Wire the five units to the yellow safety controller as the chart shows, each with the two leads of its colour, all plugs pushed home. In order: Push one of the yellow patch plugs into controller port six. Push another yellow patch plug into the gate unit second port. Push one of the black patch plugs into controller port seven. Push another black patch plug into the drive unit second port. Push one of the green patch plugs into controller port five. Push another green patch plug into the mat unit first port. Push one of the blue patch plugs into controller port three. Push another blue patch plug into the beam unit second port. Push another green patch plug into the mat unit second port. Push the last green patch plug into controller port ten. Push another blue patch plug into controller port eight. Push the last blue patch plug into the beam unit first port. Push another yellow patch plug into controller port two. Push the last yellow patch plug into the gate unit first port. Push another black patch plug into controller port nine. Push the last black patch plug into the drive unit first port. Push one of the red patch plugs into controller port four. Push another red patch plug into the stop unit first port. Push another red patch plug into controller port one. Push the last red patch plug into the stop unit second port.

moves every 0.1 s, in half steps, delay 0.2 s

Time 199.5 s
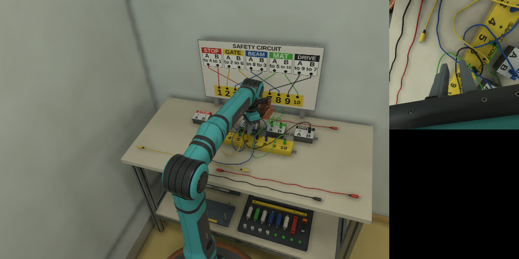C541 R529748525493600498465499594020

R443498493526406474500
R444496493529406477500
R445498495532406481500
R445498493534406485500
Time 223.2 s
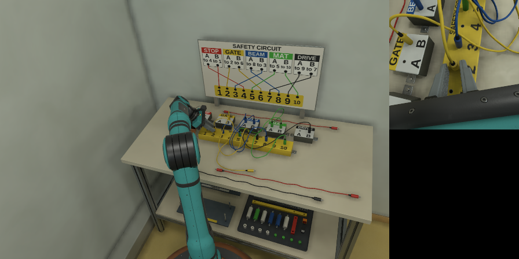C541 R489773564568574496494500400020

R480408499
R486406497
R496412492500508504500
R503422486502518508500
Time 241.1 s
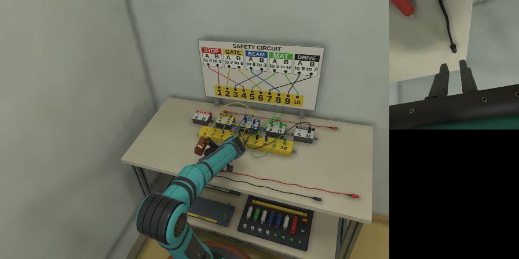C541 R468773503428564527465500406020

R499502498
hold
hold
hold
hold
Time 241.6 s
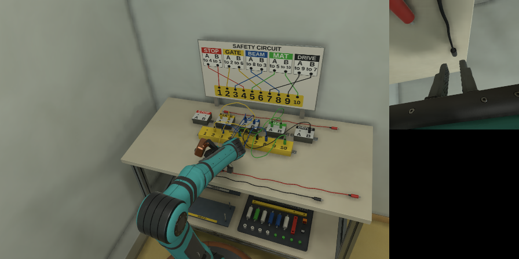C541 R468775503428564527465500406020

R497498499
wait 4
R497502499500502500500
R494504500
R484512502500506500500
R472522506500508500500
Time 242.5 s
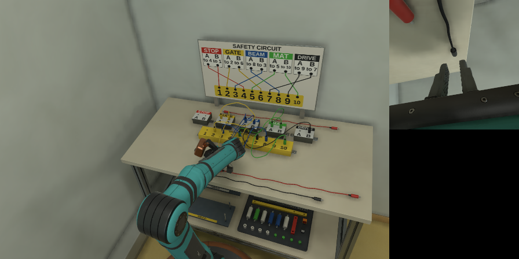C541 R468775503428564527465500406020

R459534512500508500500
R451540518
R451542518
R455538517
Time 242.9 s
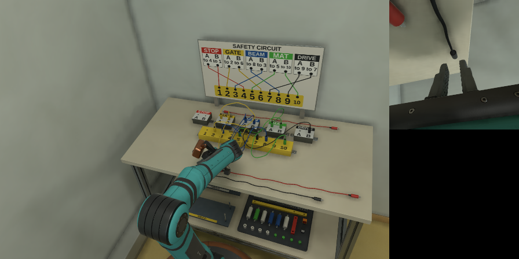C541 R465777504429564529462500408020

R468526512
R479516507
hold
R496502500
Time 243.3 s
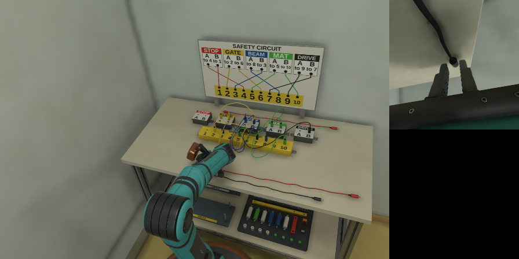C541 R457784507430565530461500408020

hold
hold
hold
R499498498500500500479
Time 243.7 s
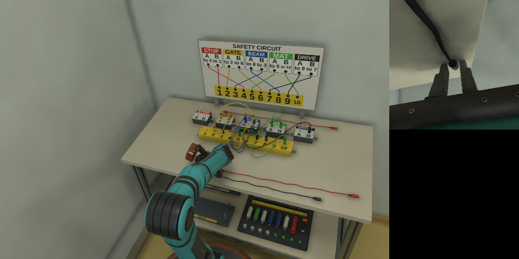C541 R456785508430564530460500408020

hold
hold
hold
hold
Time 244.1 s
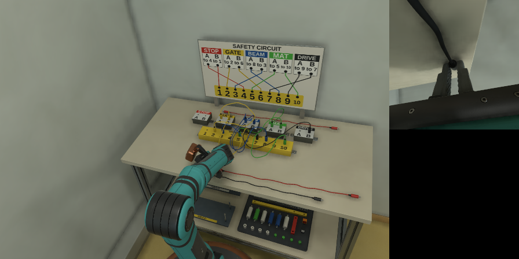C541 R456785508430564530460500408012

R503494497
R507490495
R519476489
R531464487
R540448483
R543436479
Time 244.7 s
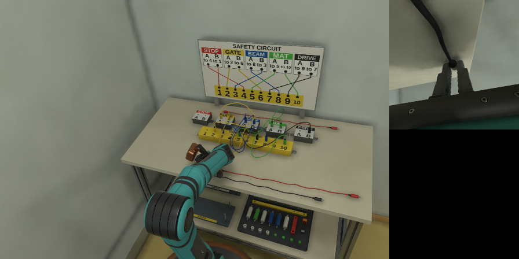C541 R457784507430564530460500408012

R536424482
R527414486
R516404491
R509398496499504498500
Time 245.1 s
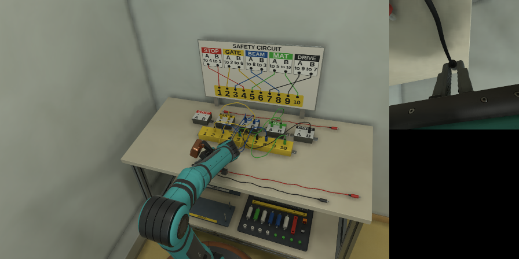C541 R463775505430564530460500408012

R513394501498512496500
R527398506496524491500
R550412513490542483500
R570430519483560475500
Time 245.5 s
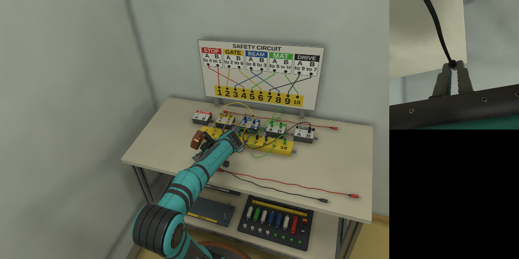C541 R466761504431565531459500409012

R586454523476576470500
R596472525472584468500
R601486526467590470500
R604492528464590474500
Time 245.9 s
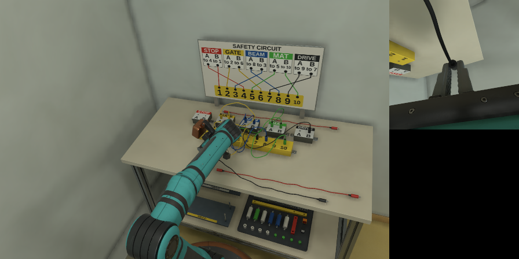C541 R475749507448575541437498423012

R605496530461592478500
R606498529458592480500
R605500530455592487500
R606500529455592491500
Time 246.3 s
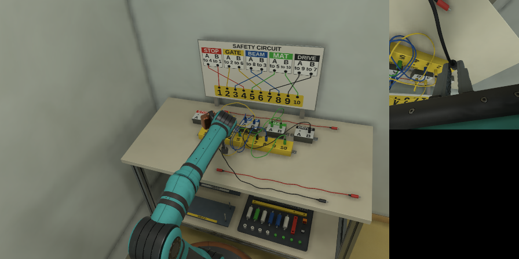C541 R490748511479588543408498460012

R605498529454590498500
R605498528454590504500
R605500528455590510500
R606500528456592515500
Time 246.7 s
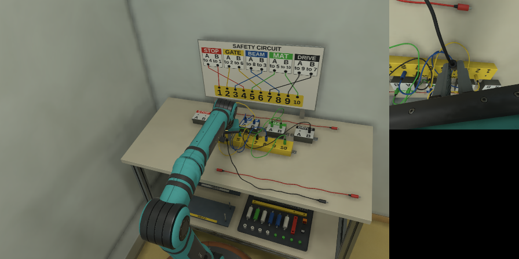C541 R504747515499596528400498502012

R606502526458592520500
R606502527461592525500
R605502528466590531500
R604500528470590535500
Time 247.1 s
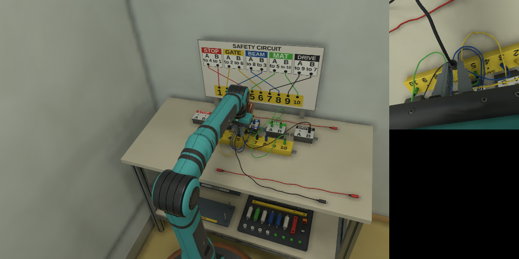C541 R522747520500600502416499554012

R604500527474590539500
R604500527478590541500
R604500527484588544500
R603502527490588546500
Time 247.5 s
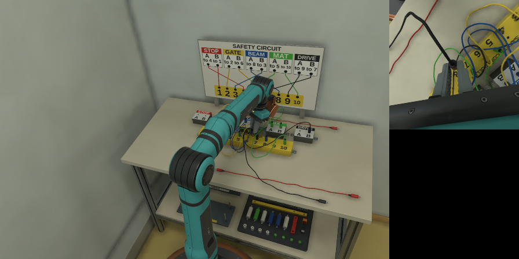C541 R536748524483598490446499584012

R599512525495588546500
R591524524499586544500
R573546518505578540500
R553564514507566532500
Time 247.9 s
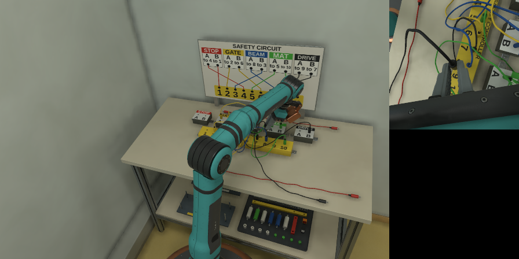C541 R552748528457590497491499600012

R530572508506546521500
R514570504503528512500
R505552502
R500534500
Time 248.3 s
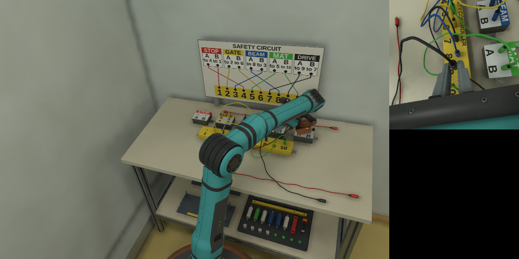C541 R564755531442579519531500595012

R499516498502502499500
hold
hold
hold
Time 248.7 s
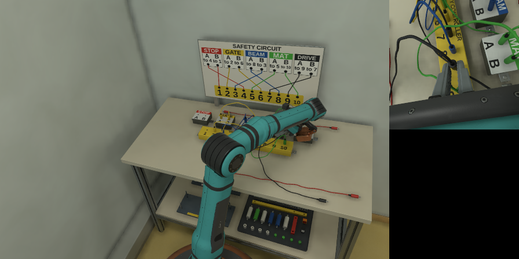C541 R565764532441577525539500592012

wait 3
R496496500
hold
hold
R497514499
R497530499
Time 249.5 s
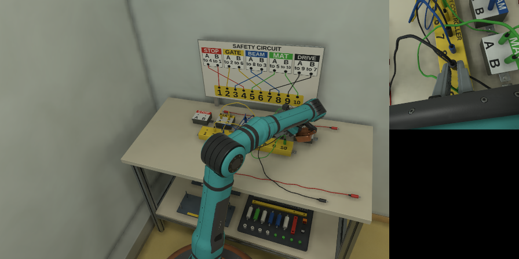C541 R565764532441577525539500592012

R497540499
R497536499
R497530499
R498522501
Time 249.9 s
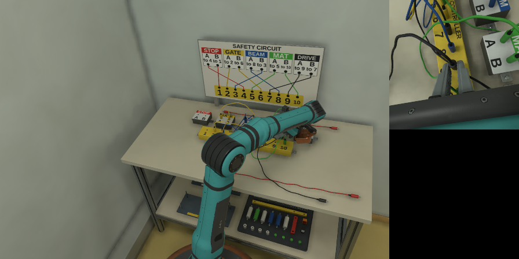C541 R565768532441577526539500592012

R498518501
R498514501
hold
hold
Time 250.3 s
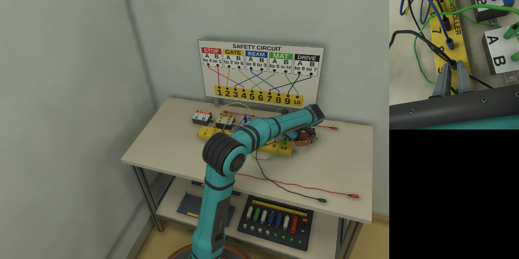C541 R565771532441577526539500592013

hold
hold
R497510499
R497518499
R497524499
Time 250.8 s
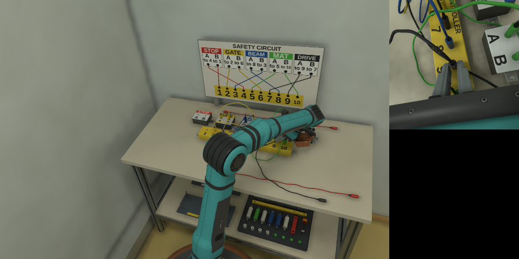C541 R565773532441577525539500592012

R497524499
hold
hold
hold
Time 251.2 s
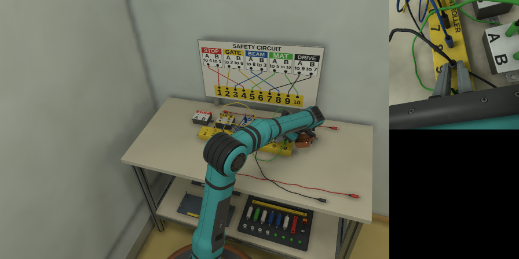C541 R565774532440576526539499592012

R496514502
R496508502
R496492502
R498472501
R497452499
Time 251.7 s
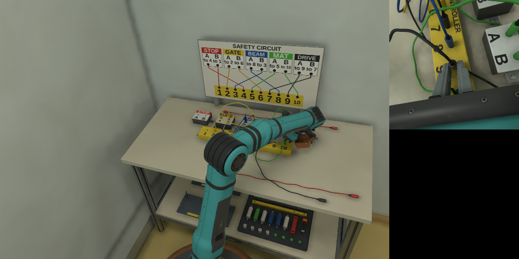C541 R565774532440576526539500592012

R497438499
R497442499
R497460499
hold
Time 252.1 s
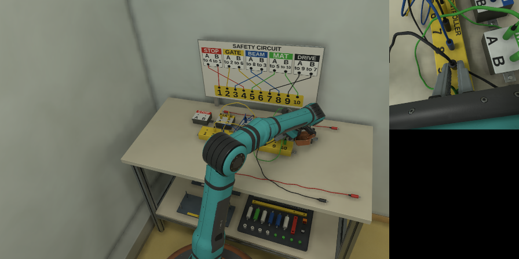C541 R565769532441577525539500592012

hold
hold
hold
R497496499
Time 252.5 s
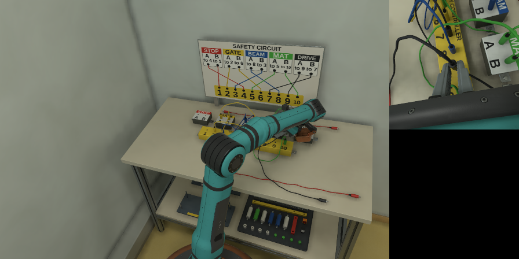C541 R565765532441577525539500592012

hold
R497500499
R497514499
R497528499
R497536499
R497534499
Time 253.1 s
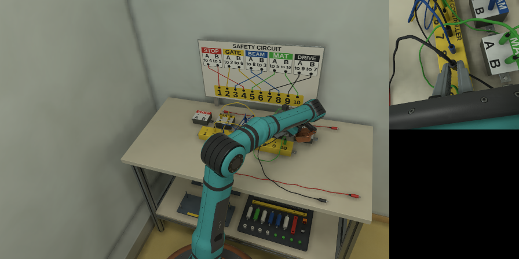C541 R565765532441577526539500592012

R497528499
R497522499
R497518499
R497512499
